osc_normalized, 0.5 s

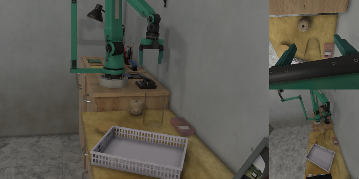R 232 148 1024, 0 0 -100, -19 98 0, 100. Camera 1659 -310 1314, -93 25 -28, 24 97 6

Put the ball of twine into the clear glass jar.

[0.000, -0.236, -0.682, 0.000, -0.009, 0.208, -0.82]
